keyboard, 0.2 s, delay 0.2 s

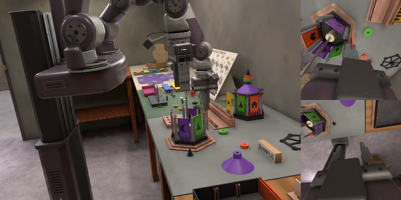R 75 179 759, 0 100 0, 15 0 -99, 52. L 188 338 1012, 0 100 0, 100 0 7, 1. Base. Camera 475, -3 27 96, 99 11 0

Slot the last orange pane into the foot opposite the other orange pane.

L> a2 f1 k1 x1
